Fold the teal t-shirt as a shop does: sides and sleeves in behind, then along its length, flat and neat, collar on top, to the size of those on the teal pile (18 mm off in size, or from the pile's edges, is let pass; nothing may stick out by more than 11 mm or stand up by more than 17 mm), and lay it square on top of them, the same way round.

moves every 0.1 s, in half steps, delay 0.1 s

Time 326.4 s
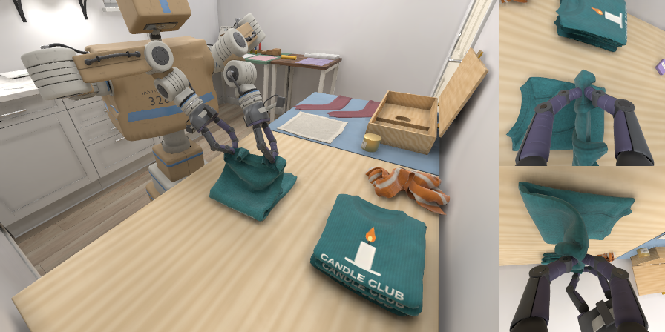C534 R490584396566571476545488588000t500489644i500506643e404526379 L517584382535580451457467416001t500511644i500494643e502517469

R515526525494506502500e540488532 L511526521498508504500
R515526525494506502500e540494532 L513526521496506504500
R513526525496506504500 L513526521496506504500
R513526523496506504500 L511528519496506504500
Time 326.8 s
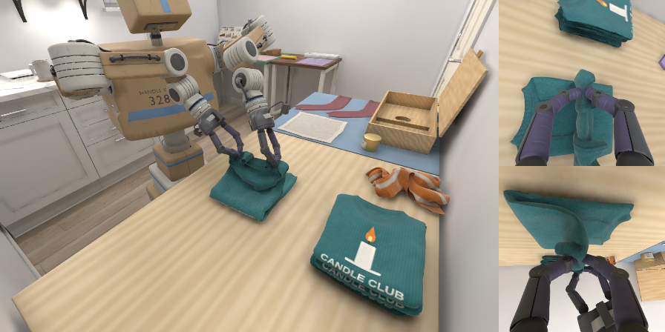C534 R493590400563571470549492587000t500489644i500506643e413525386 L519590386530580448454464419001t500511644i500494643e511519473

R511526521494506504500e536504534 L509528517
R509526521494506502500e534494538 L507526514496504502500
R509526519494506504500e532496538 L505526514496506500500
R509524517496506504500 L507526514496506500500
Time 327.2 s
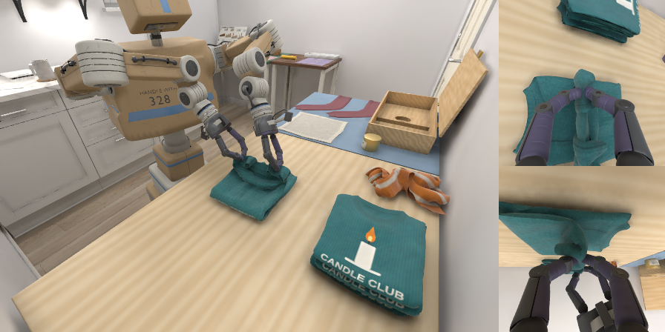C534 R495596404560572465553497585000t500489644i500506643e420524393 L521596388527579445451461422001t500511644i500494643e517522477

R509528517496504504500 L507526512496504500500
R507526514494504504500 L505526512496504502500
R505526514494504504500 L505526512496504502500t500477487
R505524514494504504500 L503524512496504500500
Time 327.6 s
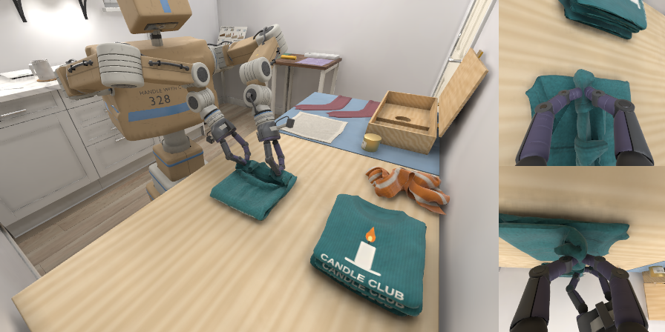C534 R497602407557572460556501583000t500489644i500506642e426528400 L523602391525577442449459424001t500511644i500494643e522526479

R503520510496504504500 L504520508496502500500
R504516508496502502500 L502516506498502500500
R502510506 L500512504498502500500
R500506504498502500500 L498506502
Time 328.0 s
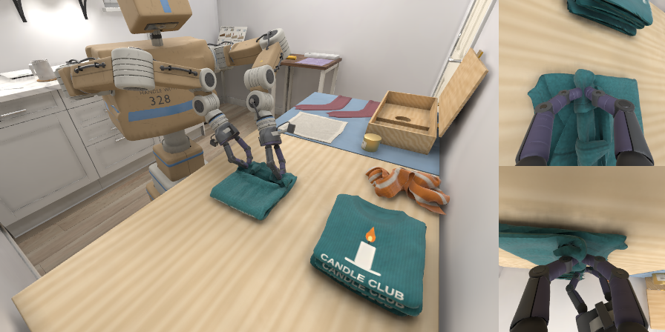C534 R499606408555572457557505582000t500489644i500506642e429531404 L524606392524576440448458426001t500511644i500494643e524529481

hold
hold
hold
Rt500522488i500472483 L498498502t500478488
R498498502t500512494i500484491 L500498504t500487493i500517490
